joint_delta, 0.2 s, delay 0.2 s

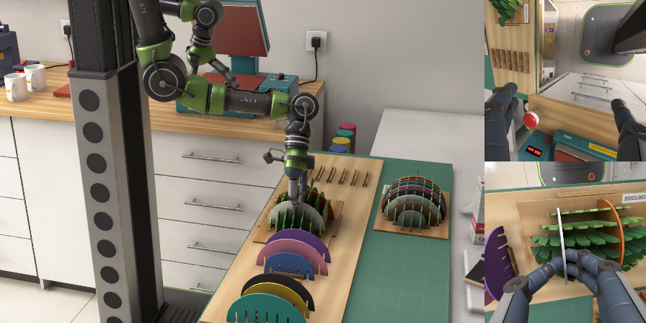R joints -18 4 77 -32 -93 -70, 458 -146 103, 0 10 -100, 0 100 10, 0, tips 0 -10 145, 12 7 147, -12 7 147. L joints 2 -60 143 -1 -105 -2, 110 222 260, 31 0 -95, -95 0 -31, 126, tips 0 75 145, 12 -74 147, -12 -74 147. Torso joints 820. Base. Camera 768 -1591 859, -27 87 -40, 96 29 -2

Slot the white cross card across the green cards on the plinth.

R507490547497473474508t500496500i500506500m500506500 L500500500500500500500 B500500500
